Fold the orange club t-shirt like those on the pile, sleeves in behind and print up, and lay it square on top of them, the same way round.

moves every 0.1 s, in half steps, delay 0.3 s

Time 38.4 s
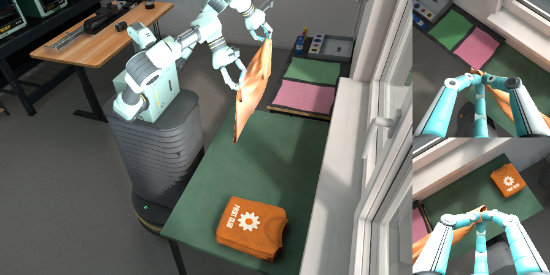C544 R515663487538584461407533482002t500490644i507503644m492504644e437627468 L556663582555582513561470426000t500509644i506495644m495495643e502636637

hold
hold
hold
hold
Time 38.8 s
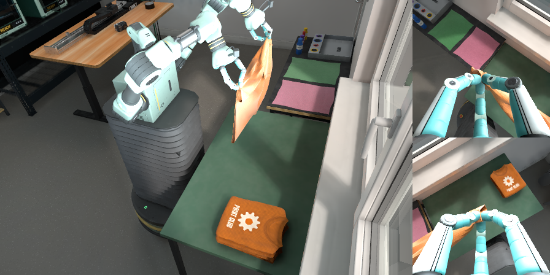C544 R514663487538584461407533483002t500490644i507503644m492504644e437627468 L556663581555582513561471426000t500509644i506495644m495495643e502636637

hold
hold
hold
hold
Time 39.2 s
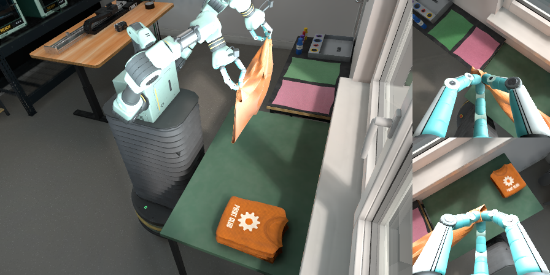C544 R514663487538584461407533483002t500490644i507503644m492504644e437627468 L556663581555582513561471426000t500509644i506495644m495495643e502636637

hold
hold
hold
hold
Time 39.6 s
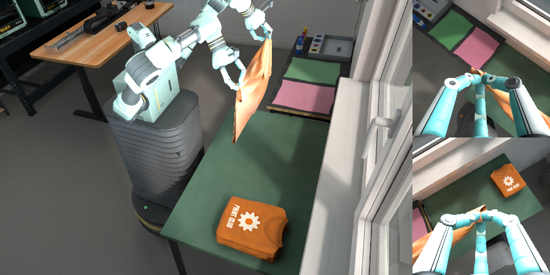C544 R514663487538584461407533483002t500490644i507503644m492504644e437627468 L556663581555582513561471426000t500509644i506495644m496495643e502636637

hold
hold
hold
hold
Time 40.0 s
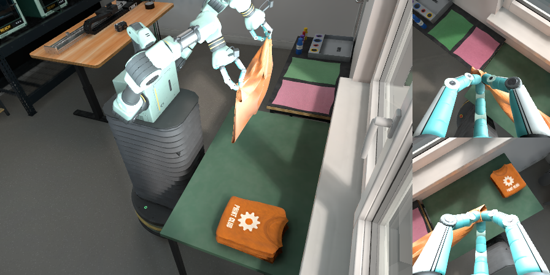C544 R514663487538584461407533483002t500490644i507503644m492504644e437627468 L556663581555582513561471426000t500509644i506495644m496495643e502636637

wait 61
Lm518513485
hold
hold
hold
hold
hold
hold
hold
hold
hold
R502498494500500498500 L502498494500500498500
R509498489498500496500 L509500489498500496500
R515500483 L515500483
R520500477496500494500 L520500479496500494500
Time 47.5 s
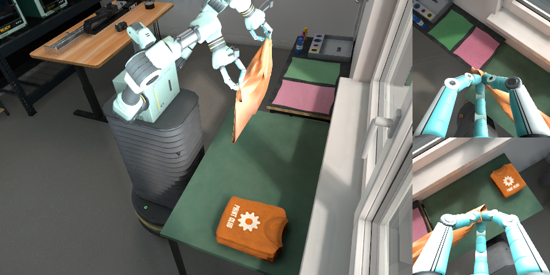C544 R514663487538584461407533483002t500490644i507503644m492504644e437627468 L556663581555582513561470426000t500509644i506495644m496495643e502636637

R526500474497500492500 L526500474497500492500
R530502468497500490500 L530502470497500490500
R537504465495500490500 L537502465495500488500
R541504459495500488500 L543504461495500488500
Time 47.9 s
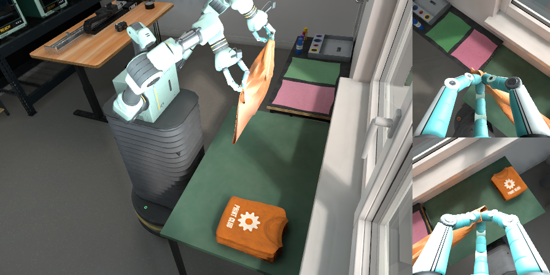C544 R518663483540582460408536482002t500490644i507503644m492504644e438628467 L560663578558581512560468427000t500509644i506495644m496495643e504637635

R547504455493500485500 L549504457493500485500
R552504450493500483500 L551504454493500485500
R556506446493500483500 L558504448493500483500
R560506444493500481500 L560504444493500481500
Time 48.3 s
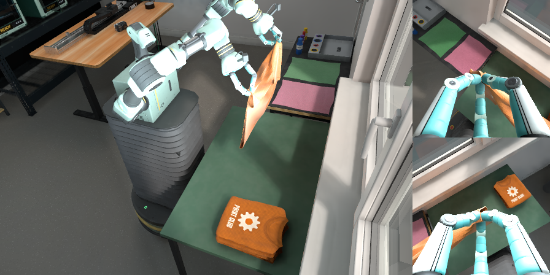C544 R525664477545578457411541481002t500490644i507503644m492504644e440630465 L567664572563577509558462428000t500509644i506495644m496495643e507639631

R564506442491498481500 L564506442493500481500
R564506440491498481500 L564506442491500481500
R564506440491500481500 L564506442491500481500
R564506440491500481500 L564506442491502481500
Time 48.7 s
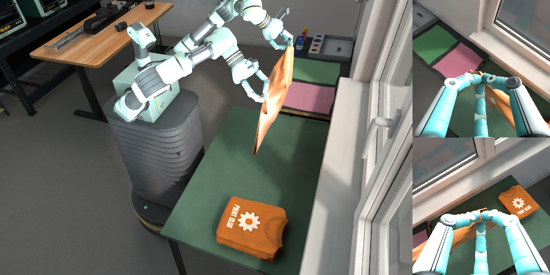C544 R537665467553571454416549479002t500490644i507503644m492504644e443635462 L578665562570571507554453430000t500509644i506495644m496495643e512642623

R564506442491500481500 L564506442491502481500
R562506442491500481500 L564506444491500481500
R560506444493500481500 L562506446493500481500
R558506448493500483500 L558506450493500481500
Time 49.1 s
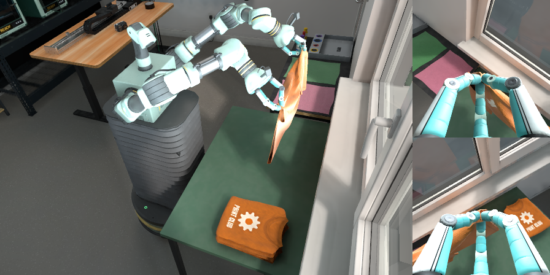C544 R551667455561561450422558476002t500490644i507503644m492504644e450643459 L593667550578562502547443433000t500509644i506495644m496495643e518649611

R551506454493500483500 L551504456493500483500e512528441
R547504457493500485500 L547504459493500485500e508526442
R541502461495500488500 L541502465495500488500
R534502466495498490500 L534502468495500488500
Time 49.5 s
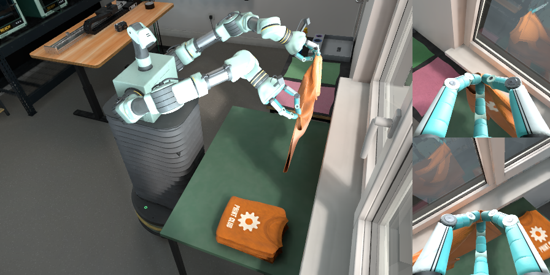C544 R561668446566554448428564474002t500490644i507503644m492504644e454649458 L603668542584555500542436435000t500509644i506495644m496495643e520653603

R530502472495498490500 L530502472497500490500
R526502478495500490500 L526502476497500492500
R519500481 L519500481497500492500e499514460
R515500487498500494500 L515500487e494508468
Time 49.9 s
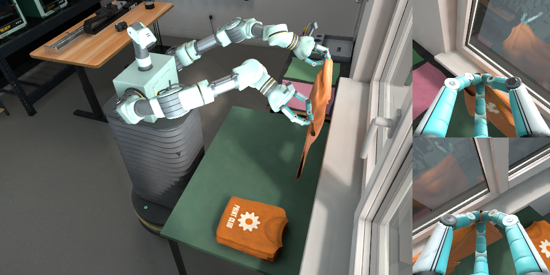C544 R569669439570547447432568471002t500490644i507503644m492504644e458654458 L611669535588548499537431437000t500509644i506495644m496495643e521657594

R507498492 Le498506478
hold
R496496500
hold
